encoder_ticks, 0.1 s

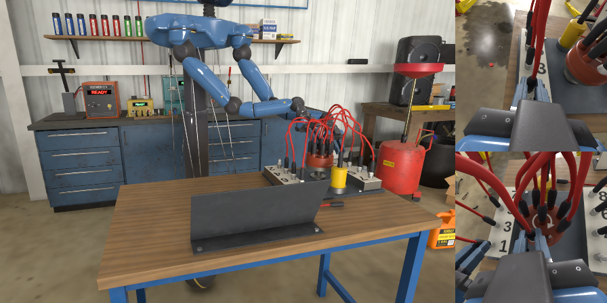R joints -37 37 62 -36 -72 56, 684 85 170, 68 -19 -71, -27 -96 0, 18. L joints 14 30 57 50 -58 -68, 738 228 105, 64 -51 -58, -62 -78 1, 18. Torso joints 758. Base. Camera 1274 -1111 515, -67 68 -30, 71 70 0
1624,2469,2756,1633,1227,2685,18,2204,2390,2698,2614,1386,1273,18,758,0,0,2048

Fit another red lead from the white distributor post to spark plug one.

1623,2467,2761,1629,1230,2688,0,2205,2388,2703,2619,1386,1271,0,759,0,0,2048
